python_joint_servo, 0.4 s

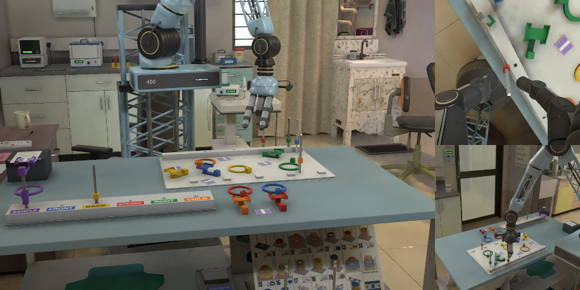R joints -45 30 -6 129 -1 21 79, 445 311 115, 4 -4 -100, 80 -60 5, 28, tips 0 -27 175, 30 124 157, 0 25 178, -30 124 157. Torso joints 603. Base. Camera 2092 -330 524, -93 26 -27, 27 96 -1
arm.servo_j([-0.794, 0.521, -0.097, 2.252, -0.017, 0.363, 1.374])
arm.gripper.move(0.028)
arm.move_thumb(0.000, -0.027, 0.175)
arm.move_index(0.030, 0.124, 0.157)
arm.move_middle(0.000, 0.025, 0.178)
arm.move_ring(-0.030, 0.124, 0.157)
torso.move(0.603)
base.move(0.000, 0.000, 0.000)

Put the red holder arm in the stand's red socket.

arm.servo_j([-0.792, 0.621, -0.093, 2.251, -0.002, 0.256, 1.376])
arm.gripper.move(0.029)
arm.move_thumb(0.000, -0.028, 0.175)
arm.move_index(0.030, 0.125, 0.157)
arm.move_ring(-0.030, 0.125, 0.157)
